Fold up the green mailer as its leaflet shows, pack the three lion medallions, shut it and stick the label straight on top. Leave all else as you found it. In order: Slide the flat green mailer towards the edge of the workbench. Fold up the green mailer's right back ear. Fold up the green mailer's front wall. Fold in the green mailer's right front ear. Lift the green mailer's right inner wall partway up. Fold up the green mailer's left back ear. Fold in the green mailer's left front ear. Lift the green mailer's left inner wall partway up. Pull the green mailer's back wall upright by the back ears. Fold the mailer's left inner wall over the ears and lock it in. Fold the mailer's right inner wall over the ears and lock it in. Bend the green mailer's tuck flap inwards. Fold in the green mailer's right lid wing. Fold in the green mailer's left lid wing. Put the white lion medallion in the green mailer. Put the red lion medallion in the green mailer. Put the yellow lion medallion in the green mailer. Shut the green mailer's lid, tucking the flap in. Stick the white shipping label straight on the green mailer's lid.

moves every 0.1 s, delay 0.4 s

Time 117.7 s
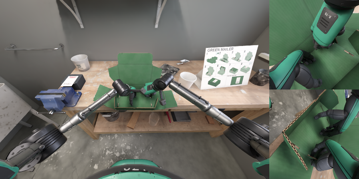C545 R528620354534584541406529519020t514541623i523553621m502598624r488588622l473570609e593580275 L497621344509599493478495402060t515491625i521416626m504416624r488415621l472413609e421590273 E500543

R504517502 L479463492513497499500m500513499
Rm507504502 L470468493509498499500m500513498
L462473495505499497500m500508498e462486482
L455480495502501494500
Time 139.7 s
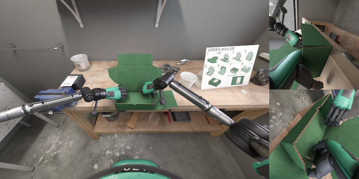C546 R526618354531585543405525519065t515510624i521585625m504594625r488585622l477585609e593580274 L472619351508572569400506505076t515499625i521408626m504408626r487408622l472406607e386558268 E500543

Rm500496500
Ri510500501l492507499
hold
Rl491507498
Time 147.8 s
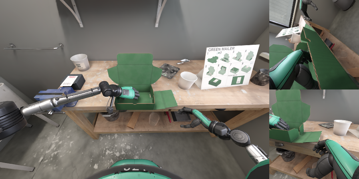C546 R565624309437575519503478597060t515509624i521585625m504585625r488585622l472587609e601579195 L492622347502588548400503499077t513500624i519409626m504408626r487408622l472406607e399564279 E500543

Lt503498500i502503500
Lt503501500i502502500m500498500
Lt503502500i502501500m500498500
R501500502 Lt503503500i502500500
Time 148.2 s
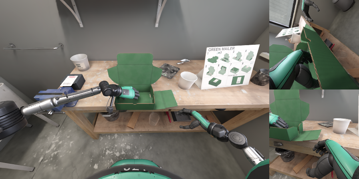C546 R565625309437576519503477597060t515509624i521585625m504585625r488585622l472587609e600581194 L492622347502588548400503499066t512492625i519409626m504412626r487408622l472406607e399564279 E500543

R501499502
Lt503504500m500499500
Li502499501
hold
Lt503504500
L498513501t503504500
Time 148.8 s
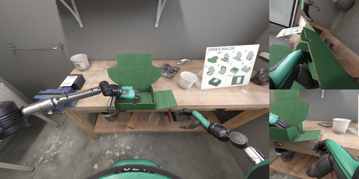C546 R565625309437576519503478597060t515509624i521585625m504585625r488585622l472587609e600580194 L492622347502588548400503499069t512493625i519410625m504409625r487408622l472406607e399564279 E500543

L498514501
L497515502
L497516502
L497517502
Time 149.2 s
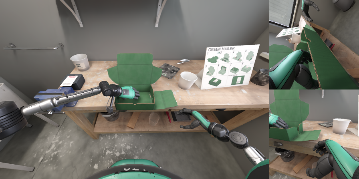C546 R565625309437576519503478597060t515509624i521585625m504585625r488585622l472587609e600580194 L492622347503588548400503499070t512494625i519409625m504408625r487408622l472406607e399564279 E500543

R500501503
hold
hold
hold
R500503513
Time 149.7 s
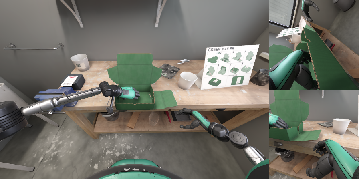C546 R565625310437576519503477597060t515509624i521585625m504585625r488585622l472587609e600580195 L492622347503588548400504499070t511495624i518410625m504408625r487408622l472406607e399564279 E500543

R500505522
R500505525e509505522
R500502523
R499497519
R498492515
R497486510499499500500
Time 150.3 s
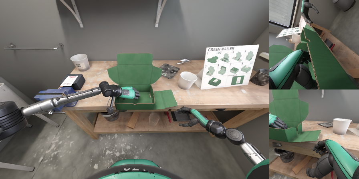C546 R565626314437575519503477597060t515509624i521585625m504585625r488585622l472587609e601582199 L492622347503588548400504499070t511495624i518410625m504408625r487408622l472406607e399564279 E500543

R495481506
R494478506499499499500
R493477507498497499500
R491474511497495499500
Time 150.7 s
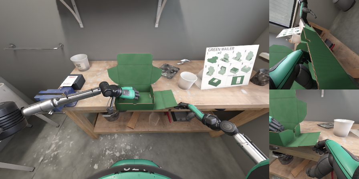C546 R565624321437576519503478597060t515509624i521585625m504585625r488585622l472587609e604583206 L492622347503588548400504499070t511495624i518410625m504408625r487408622l472406607e399564279 E500543

R488473514497493498500
R485473516498490498500
R482474517500488498500
R480479515502487496500
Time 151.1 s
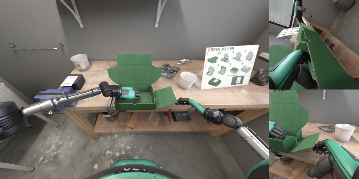C546 R562615323438577516500479598060t515509624i521585625m504585625r488585622l472587609e608581209 L492622347503588548400504499070t511495624i518410625m504408625r487408622l472406607e399565279 E500543

R479484512505486494500i500500501
R478488509508486493500
R476491507509487493500
R474494506511488493500
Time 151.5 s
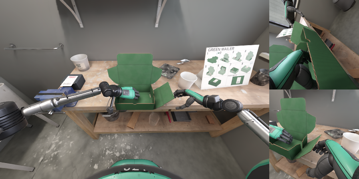C546 R556603327439579505485482597060t515509624i521584625m504585625r488585622l472587609e614577221 L492622347503588548400504499070t511495624i518410625m504408625r487408622l472406607e399565279 E500543

R473496506513489493500
R475499506513489494500
R479501507513488496500i500501499
R485503509513487498500
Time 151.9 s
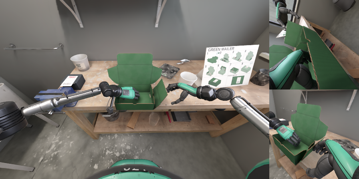C546 R546597330447585502464475590060t515509624i521584626m504585625r488585622l472587609e616576232 L492622347503588548400504499070t511495624i518410625m504408625r487408622l472406607e399564279 E500543

R489504510513487499500
R491505510512487499500
R492505511512486500500i500503500
R492506511512486500500i501504500
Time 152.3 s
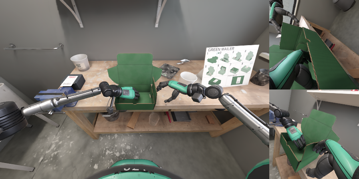C546 R537596331453588510448464578060t515509624i521584626m504585625r488585622l472587609e613579238 L492622347503588548400504499070t511495624i518410625m504408625r487408622l472406607e399565279 E500543

R491507512512486500500
R491508512511485501500i501505501
R492510512511485501500i500505501
R492510513511485501500
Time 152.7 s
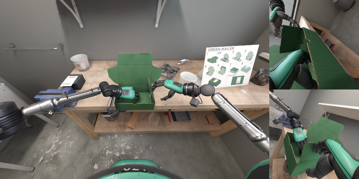C546 R532597335452586518432450554059t515509624i521582625m504585625r488585622l472587609e608583242 L492622347503588548400504499070t511495624i518411625m504408625r487408622l472406607e399565279 E500543

R492509513510486501500i500503500
R492508512509487498500
R492508510508489494500
R492508508507491489500i500501500
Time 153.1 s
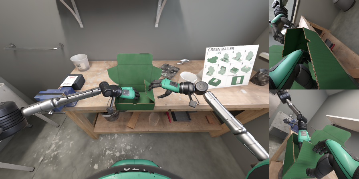C546 R528600339446581522424441528060t515509624i521585626m504585625r488585622l472587609e601589248 L492622347503588548400504499070t511495624i518411625m504408625r487408622l472406607e399565279 E500543

R493508507505494485500i500499500
R494507506505495483500
R494507506505496482500i500498500
R495508506506499482500i500498500
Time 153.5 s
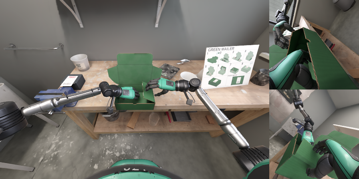C546 R525602343443579523420440506061t515509624i521587626m504585625r488585622l472587609e595590256 L492622347503588548400504499070t511495624i518411625m504408625r487408622l472406607e399565279 E500543

R496507507506502483500i500498500
R496506508507504484500i500497500
R497507508508506484500
R497507508508506484500
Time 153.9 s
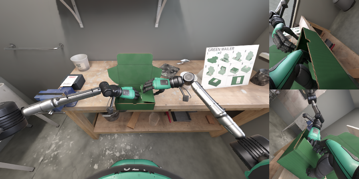C546 R522605345462589526408462492061t515509624i521587626m504585625r488585622l472587609e596586263 L492622347503588548400504499070t511495624i518410625m504408625r487408622l472406607e399565279 E500543

R497508508507507485500i500498500
R498508509507507485500i500497500
R498508509507507485500
R499506507504505491500
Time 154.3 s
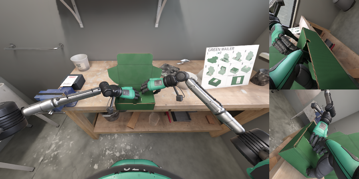C546 R522608347486592538401487495060t515509624i521585625m504585625r488585622l472587609e597584266 L492622347503588548400504499070t511495624i518410625m504408625r487408622l472406607e399565279 E500543

R500504504501502497500
hold
R501502503
Rt500503500i500496500m500497500r500498500l500497500
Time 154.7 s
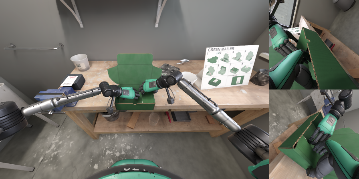C546 R522610350511587548401510505060t515509624i521584625m504585625r488585622l472587609e595583269 L492622347503588548400504499070t511495624i518410625m504408625r487408622l472406607e399565279 E500543

R501503504499499500500t500505500i500495500m500495500r500495500l500495500
R502504504498499500500t500505500l500495500
R502504504497500500500t500499500i500495500m500495500r500495500l500495500
R501505504497500500500m500495500r500495500l500495500
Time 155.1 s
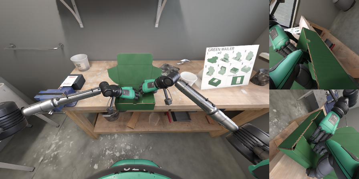C546 R521611350514586549401512507060t515510624i521584625m504585625r488585622l472587609e594583269 L492622347503588548400504499070t511495624i518410625m504408625r487408622l472406607e399565279 E500543

R501505503i500495500m500495500r500495500l500495500
R501505503498500500500i500500499m500495500r500495500l500495500
R502505503497499500500i500501500m500495500r500494500l500495500
R502505503497499501500m500495500r500494500l500495500
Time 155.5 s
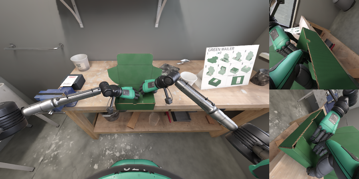C546 R522612351514587547401512506053t515512624i521582626m504578625r488579622l473580609e594583270 L492622347503588548400504499070t511495624i518410625m504408625r487408622l472406607e399565279 E500543

R502506503497499502500t500509499i500496500m500499499r500498500l499500500
R502507502497499502500i500495500l500502500
R502506502497499502500t500507500l500502500
R503507503497499502500t501506500i500496500m500497500r500499500l500498500
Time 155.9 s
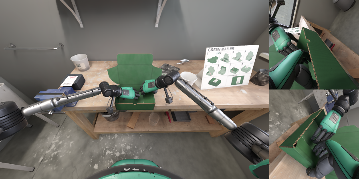C546 R522613351513589544401512504052t515510624i521581625m504574625r488572622l473573609e594583270 L492622347503588548400504499070t511495624i518410625m504408625r487408622l472406607e399565279 E500543

R502508503497499502500i500495499m500496500r500498500
R502507503497499502500t501505499m500495500r500497500l500497500
R502507502497499502500t501506499i500496499m500496500r500497500l500497500
R502508502498499502500t501507499i500496500m500496500
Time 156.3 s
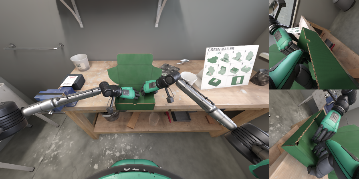C546 R523615351509591541400509503044t515517624i521578625m504573624r488571622l473574609e594583270 L492622347503588548400504499070t511495624i518410625m504408625r487408622l472406607e399564279 E500543

R502508503497499502500t500507499i500496500m500496500r500498500l500498500
R502508503497499502500t501509499i500496500m500496500r500498500l500498500
R502508502498500502500t501509499i500496500m500496500r500498500l500497500
R502508502499500502500t501510499i500495500m500496500r500497500l500497500
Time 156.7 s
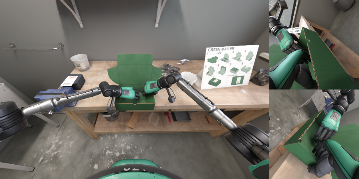C546 R524617351506592538400506501035t515520624i521573624m504569625r488568622l472570609e594583270 L492622347503588548400504499070t511495624i518410625m504408625r487408622l472406607e399565279 E500543

R501507502499499502500t501511498i500495499m500495499r500497500l500497500
R501506502499499503500t502512498i500495499m500494499r500497500l500497500
R502506502499499504500t502514497i500494499r500497500l500497500
R502505502500499506500t502514497m501494499
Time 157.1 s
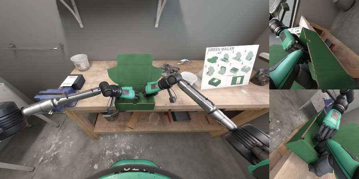C546 R525619351503593536400503500027t515525623i520568625m504565625r488566622l472567609e594584269 L492622347503588548400504499070t511495624i518410625m504408625r487408622l472406607e399565279 E500543

R503504502500499507500t503516496i500492498m501492497r500496499l500498500
R504503503499499507500t503517496i500491498m501491497
R503503503499499507500t503517495i500490497m500490496r500495498
R503502502500500507500t503518495i500490497m500489496l500499500
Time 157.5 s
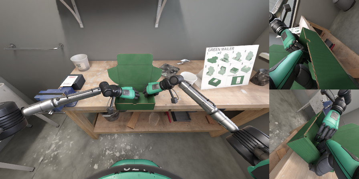C546 R525619351497593536400498499023t514527623i520566625m503564625r488562622l472563609e594584268 L492622347503588548400504499070t511495624i518410625m504408625r487408622l472406607e399565279 E500543

R504501502500500508500
R504501503500499508500t504519495i500489497m501488496r501494498
R504500503500499508500t504519494i499488496m501487495
R504500503500500508500t504520493i499487496m501487494
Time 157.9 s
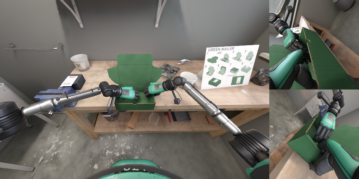C546 R526619351488593535401489497021t514529623i521565625m504564626r487562622l473562609e595585265 L492622347503588548400504499070t511495624i518410625m504408625r487408622l472406607e399565279 E500543

R504500503500500507500t504521493m501486494r500493497l500498499
R505499503500500506500
R505498503500500506500t505522492i500486495m501485493r501492497
R504498503501501505500
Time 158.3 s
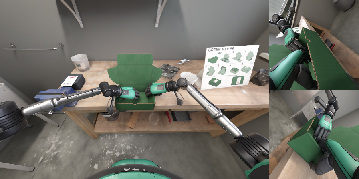C546 R526619350478591535403478495019t514530623i521565625m504564627r488563623l472562609e596586263 L492622347503588548400504499070t511494624i518410625m504408625r487408622l472406607e399564279 E500543

Rt505523492i500486495
Rt505524491i499486495
R503498502500501502500
Rt506526490i499485495m500485492r500492497
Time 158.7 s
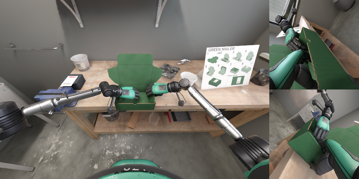C546 R527619350469589535405469494017t514531623i521564625m504563626r487563622l472563609e595588262 L492622347503588548400504499070t511494624i518410625m504408625r487408622l472406607e399564279 E500543

Rt506529489i500482494m501482492
hold
R503497503
R503496502
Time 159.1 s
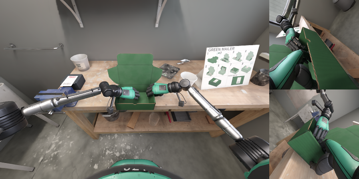C546 R527619350469588535405469494016t514532622i521563624m504563626r488563622l472563609e595588261 L492622347503588548400504499070t511494624i518410625m504408625r487408622l472406607e399564279 E500543

R502496502
hold
hold
hold
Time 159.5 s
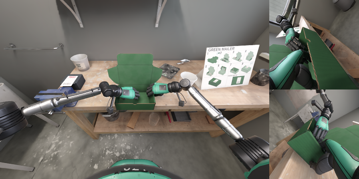C546 R527618350468588535405468494013t515532623i522561625m506561626r487562622l473563609e595588261 L492622347503588548400504499070t511494624i518410625m504408625r487408622l472406607e399564279 E500543

hold
hold
R502495502
R502494502t506527488i498487494m499485491r501493498l500496499
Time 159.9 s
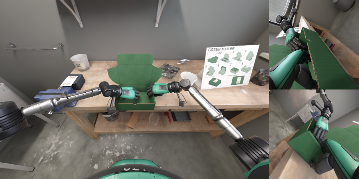C546 R527618350468588535405468494011t515533623i522559624m506559626r487561622l473563609e595588261 L492622347503588548400504499070t511495624i518410625m504408625r487408622l472406607e399564279 E500543

R501493502
hold
Rt506529488i499488496m501485493
Rt505529487i500491497m501488494r500496498l500496500
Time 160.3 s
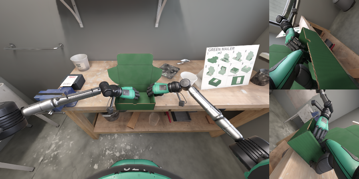C546 R527618350468588535405468494010t515533623i522559624m506559626r487560622l473563609e595588261 L492622347503588548400504499070t511495624i518410625m504408625r487408622l472406607e399564279 E500543

Rt505530487m501487494
Rt505531486i500490496m500486493
R501495502502501501500t504528488i499492497m500487493l500495499
R500496501507502498500t504524491i499495498m499488494r500497499
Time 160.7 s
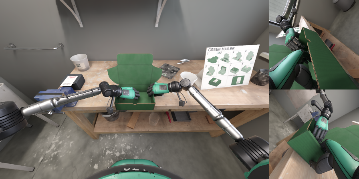C546 R527618350468588535405468495005t516534623i520554623m505554624r488557621l473562609e595588261 L492622346503588548400504499070t511495624i518411625m504408625r487408622l472406607e399564279 E500543

R500497500513503494500t503520493i499497499m499489494
R499498500515503492500t502518495i500498500m498490495
R499499501516503492500t502516495i500499500m500490495
R499499501516503492500t501514496m501491495
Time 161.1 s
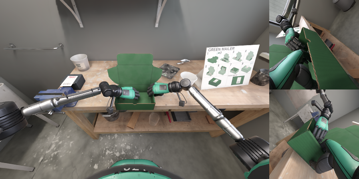C546 R527618350469588537405469494005t516534623i521554623m506554625r488557621l473561609e595588261 L492622346503588548400504499070t511495624i518410625m504408625r487408622l472406607e399564279 E500543

R499500502516503492500t500513496
R499502502516503492500t499512496r501498500
R499502501515503493500t498511496i500499500l500499500
R500502502509502496500
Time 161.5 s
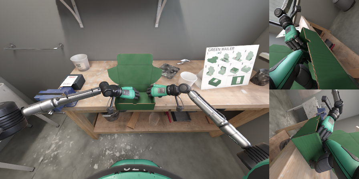C546 R527618350480582553402481492005t517534624i520555624m503554625r487557621l472559609e598588256 L492622347503588548400504499070t511495624i518410625m504408625r487408622l472406607e399564279 E500543

Rt496508498i500499500m500492496l499501500
Rt496509497i500498499m500491495
Rt496507498m500492496
Rt496506498i500500499
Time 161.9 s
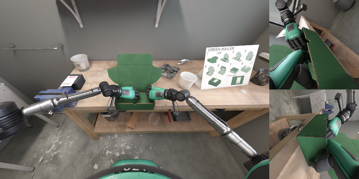C546 R527618351491569571400494494005t519535624i520555624m504555625r488556621l473557609e600589251 L492622347503588548400504499070t511495624i518410625m504408625r487408622l472406607e399565279 E500543

Rt496508497i500499500
R500505503
R500508503t496509497i500498500m501491496
R500510502t496508498
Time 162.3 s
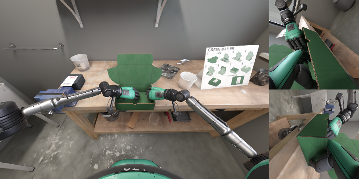C546 R527618351492569572400495494005t518535624i521556624m503555625r488556621l472558609e600589251 L492622347503588548400504499070t511495624i518410625m504408625r487408622l472406607e399565279 E500543

R500513502
R501516503
R501517503503500499500t500510497i500498499m501496499r499500500
R501517503
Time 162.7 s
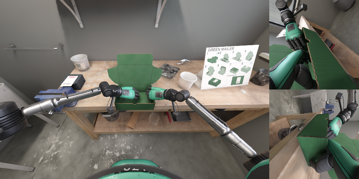C546 R527618351492569572400495494005t517534624i521556624m503554625r488556621l472558609e600589251 L492622347503588548400504499070t510494624i518410625m504408625r487408622l472406607e399565279 E500543

Rt501509497
Rr500499500
hold
R501515502t501511497i500497499m500495498 L497515503
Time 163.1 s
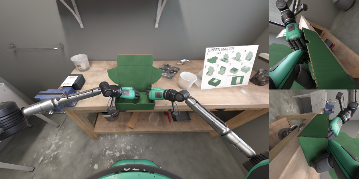C545 R527619351493569572400495494005t515534624i521555624m504554626r488556621l472558609e600589251 L492622347503587548400504499070t510494624i518410625m504408625r487408622l472406607e399565280 E500543

R501508502t502516495i500495498m500494497r500498499 L499505503
R501501502t502517494i500494498 L501496503
R500500502m501493497 L502494502
R500500503t501517494 L502496502t501502500i501499500m500499500
R500501507 L501498506
R500502513 L500499513
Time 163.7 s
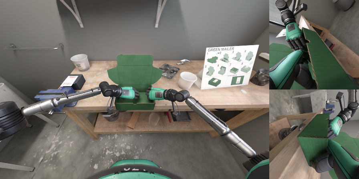C546 R527619351493570571400495495005t515535624i521555624m504555626r487556622l472558609e600589251 L492622347502588548400503499072t512495624i518409625m504408625r487408622l472406607e399564279 E500543

R500502518 L499501518
R500502519 L499502518
R500502513 L498507511
L496513504
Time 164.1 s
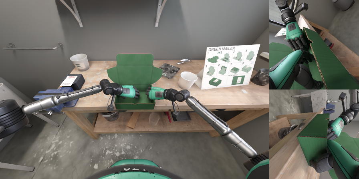C546 R527618351493568573400496494004t516535624i521555624m504555626r487556621l472558609e600589250 L492620348500588547400501498075t515498625i521408626m504408625r487408622l472406607e400564280 E500543

L497515500
Rt499514495i499495498 L497517499
Rt499512496i499496498m500493497 L497517500
Rt499514495i499495498 L497517501t504500500i503501500
